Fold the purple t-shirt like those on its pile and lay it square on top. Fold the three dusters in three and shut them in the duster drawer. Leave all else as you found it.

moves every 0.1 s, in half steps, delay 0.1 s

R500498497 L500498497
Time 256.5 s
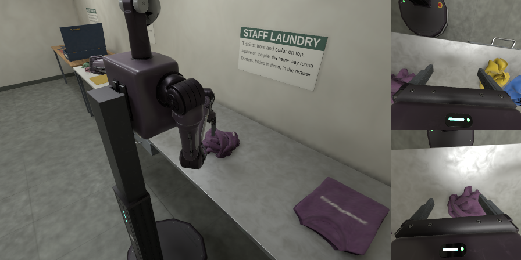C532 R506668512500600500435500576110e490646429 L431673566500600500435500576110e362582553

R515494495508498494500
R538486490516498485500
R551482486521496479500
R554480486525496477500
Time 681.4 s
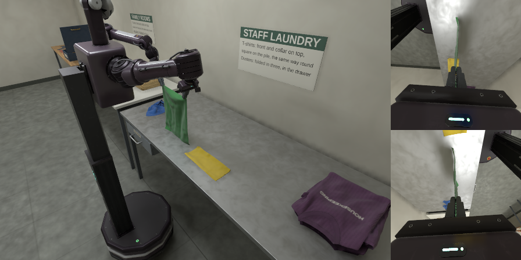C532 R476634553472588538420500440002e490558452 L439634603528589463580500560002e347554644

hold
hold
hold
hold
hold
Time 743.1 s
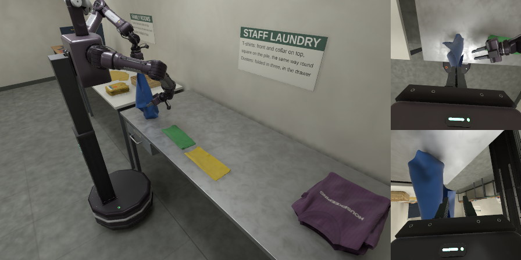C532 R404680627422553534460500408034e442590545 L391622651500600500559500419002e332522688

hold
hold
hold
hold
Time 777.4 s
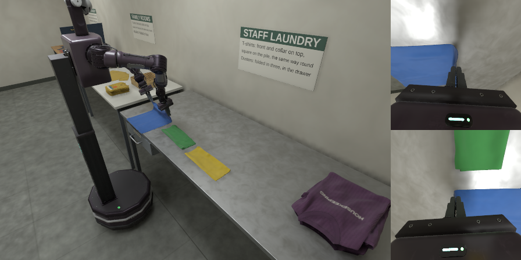C532 R438705630518597515422523442002e442588564 L396700685542588478578478558002e306595712

R477500483511498491500e501516472 L476502479511500491500
R479500482509500489500e501518472 L474500481511500491500
R480500483511500491500 L477500480509498489500
R481504486511498491500 L477508480509498489500
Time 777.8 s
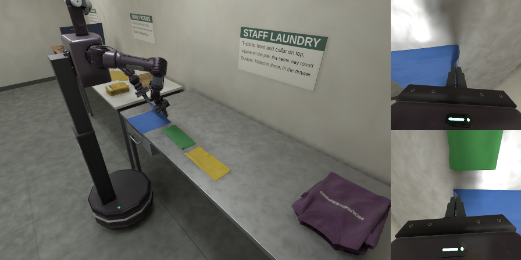C532 R433706626526594523424534445002e442590557 L390700680549586485576466556002e298596712

R482510487511498491500e496520480 L479512482511500491500
R483512486509498492500e495522478 L479514485509500492500
R483510486509500492500e496520480 L479516485509498492500
R483510486511500491500e493520486 L480514483509498489500
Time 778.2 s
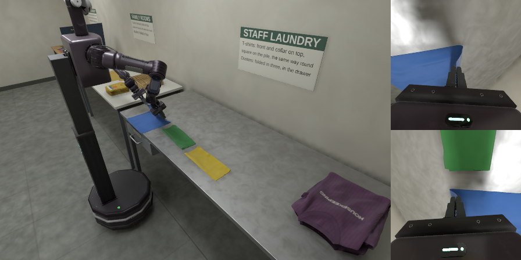C532 R430708624531591529427542446002e442593553 L386703677554584491574459554002e295598711

R482510487511498491500e495518485 L479514482509500489500
R483510486509498489500e494518489 L477514483511500491500
R483510486509500489500e494518495 L477516483509498492500
R485514487509500492500e494516500 L480520483508498491500
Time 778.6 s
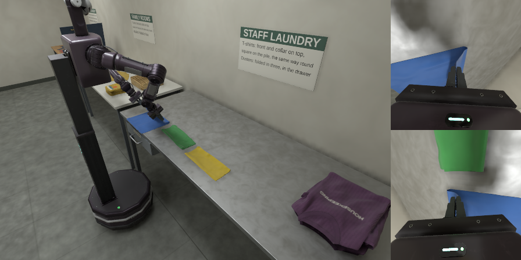C532 R426710621538585536431552449002e440598550 L381707674560580498570449551002e291602709

R486518488509498492500e492520506 L483524486509500489500
R488518490508498491500e491522511 L483526486509500489500
R486518488509500489500e490524515 L483526486506500490500
R485518490511500491500e489524519 L482526487506500490500
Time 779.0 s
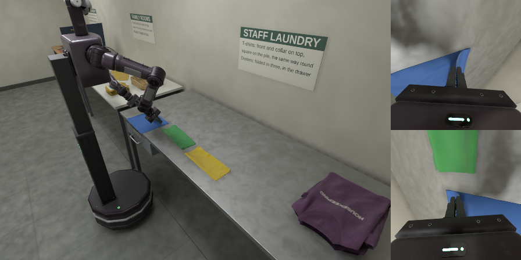C532 R424714619542581540434558452002e439601551 L378712671565576502566442548002e292606707

R488516490509498492500e489522519 L484522488508500491500
R492508493505498494500 L489514491505500494500
R497502497 L497504495
hold
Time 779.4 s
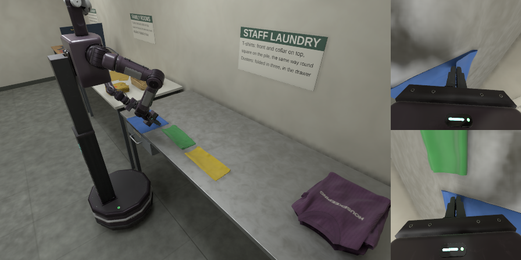C532 R421717617547576545438565455002e437606555 L375716669570571505562436545002e292611704

hold
hold
hold
R500500497 L498500499
R500504497e496508489 L500504500
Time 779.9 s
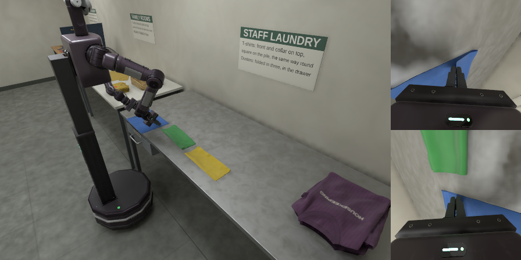C532 R421717617547576545438565455002e437606555 L375717669570571505562436545002e292611704

R500508497e495512485 L500508500
R501508498e495512485 L501508498
R500506500e495510488 L501508498
R500506500e495510488 L502508501
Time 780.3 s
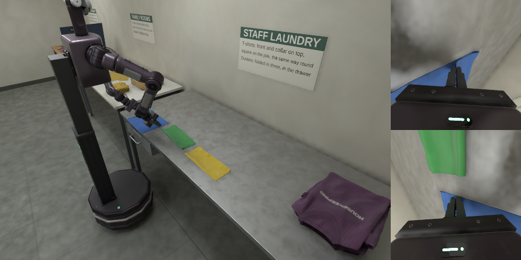C532 R421719617547576545438565455002e436608553 L375718669570571505562436545002e293612704

R500506500 L500504500
R500502497499500502500
hold
hold
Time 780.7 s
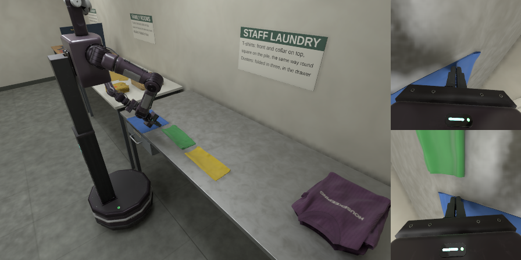C532 R422720617546577545438564454002e435609551 L375719669570571505562436545002e293613704

R498500499
hold
L500500500
R499500502
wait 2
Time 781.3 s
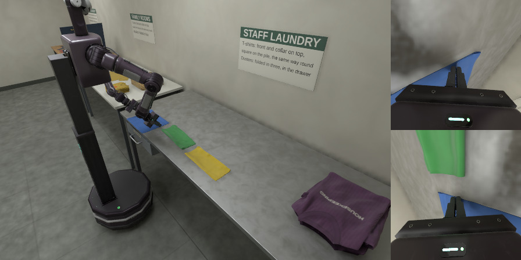C532 R422720617546577545438564454002e435610551 L375720670570571505562436545002e293613704

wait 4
L500500500
L498500499
R497500497 L497500497
R495500496 L495500496
R494500495 L494500495
R494502495 L495500493
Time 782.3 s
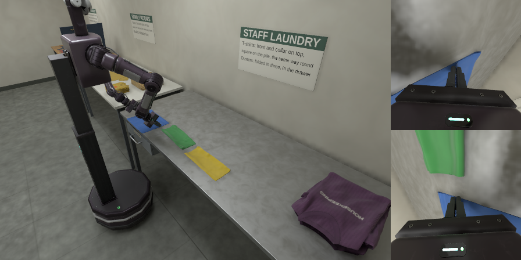C532 R421720617546577545438564454002e435610551 L375720669570571505562436545002e293613703

R495502496 L497502495
R495502496 L497502495
R494502495 L495502496
L495502496
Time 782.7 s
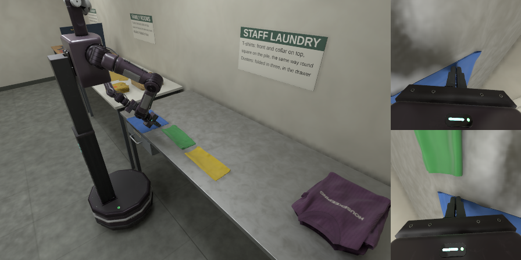C532 R420720617546576545438564455002e434610551 L374720669570571505562436545002e293613703

R497504495500500500500 L495502496
hold
hold
hold
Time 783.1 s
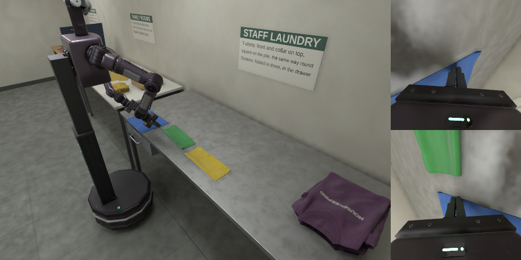C532 R420720616547576545438564455002e434610551 L374720668570571505562435545002e293614703

R498500496500500500512 L497500497500500500512
R498498496e498504487 L497498497
R498496499e497506482 L498496496
R498494499e499504483 L500494497
R498494499e497502485 L495498496
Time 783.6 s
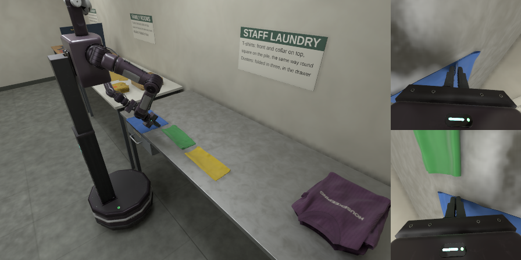C532 R420720616547576545438564455002e434611549 L375719668571570505561435545013e293613703

R498494499500500500508e497502485 L496496499499500502504
R497490495e499502483 L494492498
R492486493e500500482 L491486498
R491484492e499498483 L489482498
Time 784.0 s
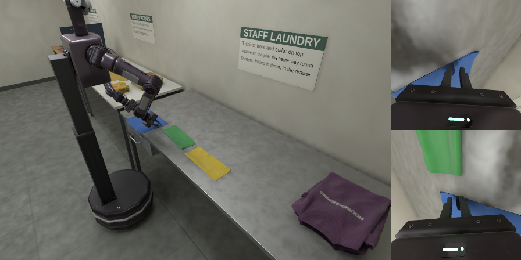C532 R420719616546576545438564455018e433611546 L373718668570571505562436546018e292612704

R491484489e500498482 L486484498
R488478487e500498476 L481480497
R485472484e498498469 L479474497
R485470484e496498468 L477470496
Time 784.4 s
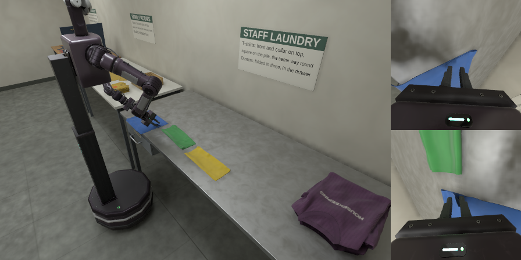C532 R417714614546576545438564455018e433611540 L370714668570571505562436546018e287608705

R485472484e495500469 L477472496
R491482489 L485484495
L494496498
hold
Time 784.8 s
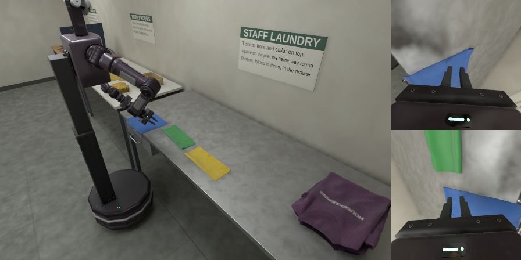C532 R415709611546576545438564455018e432611536 L366709668570571505562436546018e284606706

L500500500
R496500499499500502497 L500500497502500501497
R484504494492500509500e494502476 L496502486498498511497
R472506489484500515500e487504457 L492506475493494523500
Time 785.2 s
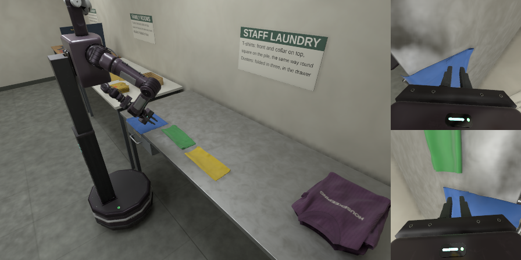C532 R415709611546577545438564455018e432611536 L366709668570572505562436545018e285606706

R469508487482500518497 L492508472494494529500
R471508488480502520500 L494508474494494529500
R471508488480502520497 L492508472494494529497
R469506487482500521500 L491508474494494529500
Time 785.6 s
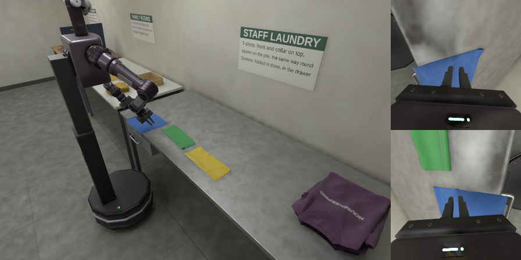C532 R409711610536587534430549448012e429612528 L365711662554584504571451551015e287605707

R469508487480500520500 L491506471494494529497
R471508485480500520500 L489506472494494529500
R471512485480500520500 L488512477495496530500
R472516484482500518500 L486516483497496531500
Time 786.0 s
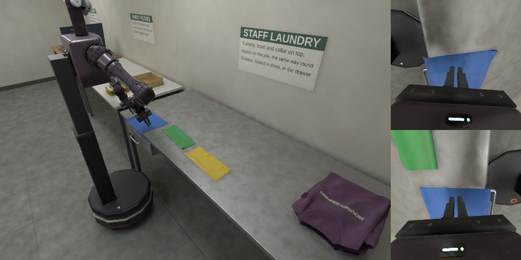C532 R403713607522595521423530443007e424617526 L363713656535594502577470556007e293608707

R473518482482500518500 L486518483498498530500
R473518482482500518500 L483518483498498530500
R472518484483500517500 L482518482498498530500e557528480
R473516485484500515500 L483514483498498527500
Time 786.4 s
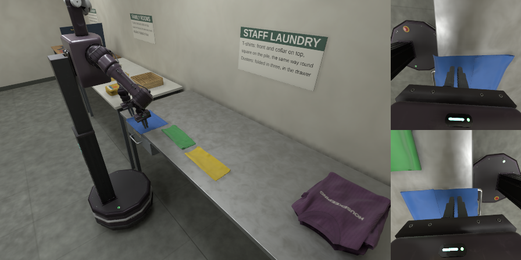C532 R397717604508599508420511441007e421624530 L360717653514599501580488558007e303614703

R484508491489500509500 L491508489498498517500
R494502495495500503500
R498498499 L497500497499500502500
hold
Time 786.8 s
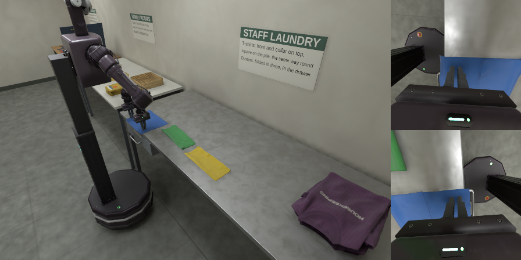C532 R393719602500600500420500440007e419626534 L358719651501600501580499560007e310617700

hold
hold
hold
R498502499 L498502499
R498506499 L498506499
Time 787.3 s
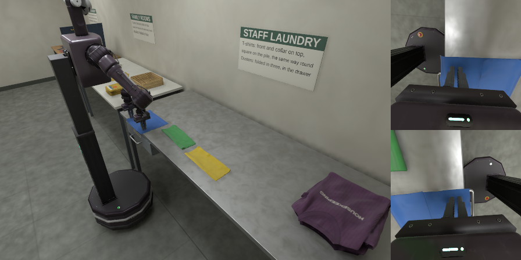C532 R393719602500600500420500440007e419626534 L358719651500600500580500559007e310617700

R498510499 L497508497
R498512499 L498510499
R498510499 L498508499
R498504499502500501500 L498504499
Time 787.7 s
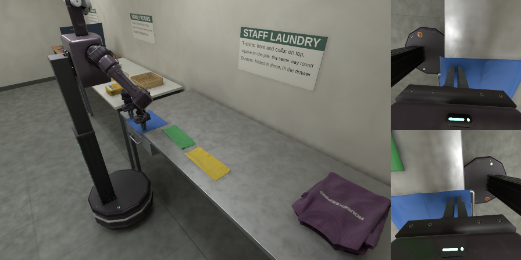C532 R393721602500600500420500440007e419627534 L358721651500600500580500560007e310618700

hold
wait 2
R498500499
R498502499 L498500499
R498502499
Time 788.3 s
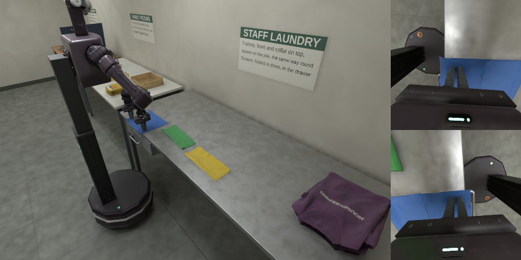C532 R393722602500600500420500440007e419627534 L358721651500600500580500559007e310618700

R498502499 L498502499
R498502499
R498502499500500500497
R497504497 L497500497
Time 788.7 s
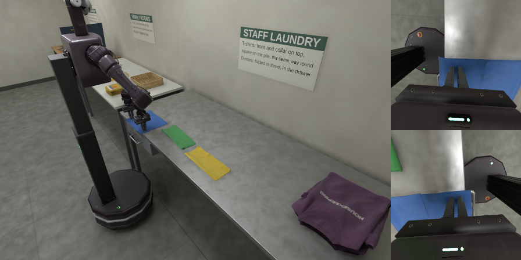C532 R393722602500600500420500440007e419627534 L358722651500600500580500559007e310618700

R495504496 L495502496
R494502495500500500508 L494502498
R492502493 L494502498
R492502493 L494502495500500500497
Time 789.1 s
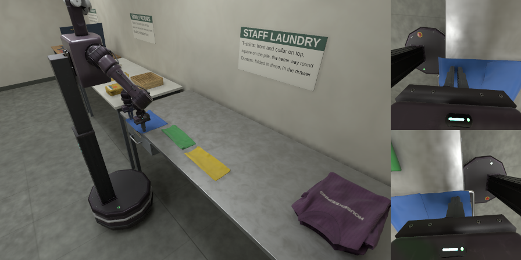C532 R393722602500600500420500440000e418627534 L357722650500600500580500559007e310619700

R492502493 L492502493
hold
R498504496
hold
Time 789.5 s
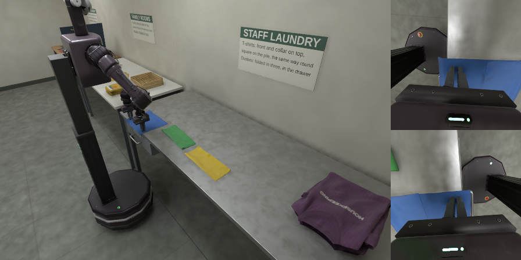C532 R392722601500600500420500440005e418627533 L357722650500600500580499559002e309619699

L497502500500500500508
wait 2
R498478493505502497512 L494476500500502494516
R497458492514502493500 L490456499500502487500
R492466491520500489500 L488466495505502478500
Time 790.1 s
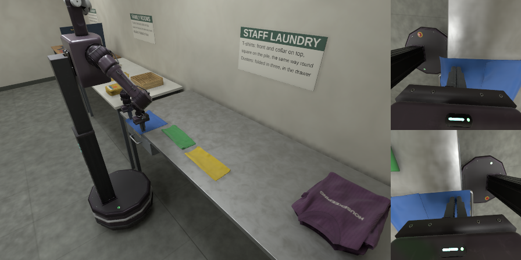C532 R392720601501600502419502441005e419626532 L356721650502600500581498559008e308618701

R488488490523498486500 L485486490508504472500
R488496490524496484500 L484496488508504472500
R489496491524496484500 L484498491508502472500
R492496491524496484500 L485498493508502472500
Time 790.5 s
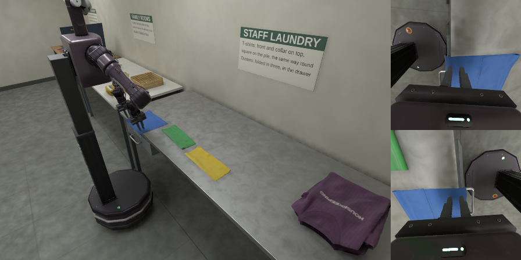C532 R390716599510598518421519441017e420619521 L353716648520598504580481557016e298613704

R491498489524498484500 L485496495511502472500
R491496489526498482500 L484496494511504472500
R491496489527496481500 L482496493509504471500e508522488
R489494488525496480500 L482496493510504469500e495538475
